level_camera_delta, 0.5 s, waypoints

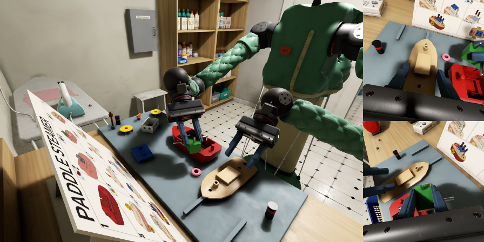R 36 305 434, 25 65 -71, -94 0 -33, 33. L 165 335 393, -60 60 -53, -66 0 75, 59. Camera 1300, 0 48 88, 100 -1 0

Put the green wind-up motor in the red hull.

R534505545500461500494 L500500500500500500500
